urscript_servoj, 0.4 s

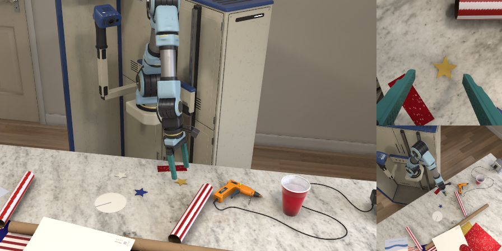R joints 22 19 -4 136 32 20 101, 524 -265 43, 19 8 -98, 39 -92 0, 76. Torso joints 709. Camera 1565 -1112 966, -67 56 -48, 62 78 4
servoj([0.3905, 0.3264, -0.0713, 2.3788, 0.5575, 0.3465, 1.7684])
rq_move(13)
set_torso([0.709])

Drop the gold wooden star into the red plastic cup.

servoj([0.4046, 0.3426, -0.0591, 2.3755, 0.5691, 0.3336, 1.7488])
